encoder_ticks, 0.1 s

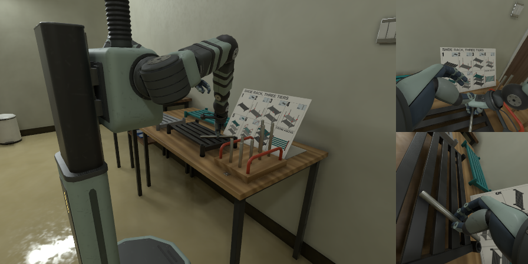R joints 111 -12 25 83 3 5 -31, 542 67 761, 1 -2 -100, 71 70 -1, 8, tips 12 26 105, 20 45 105, 6 47 106, -9 36 47. L joints 140 53 20 116 -8 -5 -9, 520 147 980, 0 -82 -57, -100 0 0, 28, tips 13 -19 104, 20 -59 105, 5 -59 105, -8 -34 55. Torso joints 660. Base. Camera -214 -678 1147, 60 73 -33, 77 -64 1
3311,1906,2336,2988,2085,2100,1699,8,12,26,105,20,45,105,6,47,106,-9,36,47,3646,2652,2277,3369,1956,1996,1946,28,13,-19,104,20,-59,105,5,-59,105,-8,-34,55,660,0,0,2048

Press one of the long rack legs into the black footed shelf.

3316,1908,2336,2993,2085,2102,1700,0,14,39,101,19,42,104,5,40,103,-9,36,47,3647,2653,2276,3370,1956,1997,1945,28,12,-19,104,20,-59,105,5,-59,105,-8,-34,56,660,0,0,2048
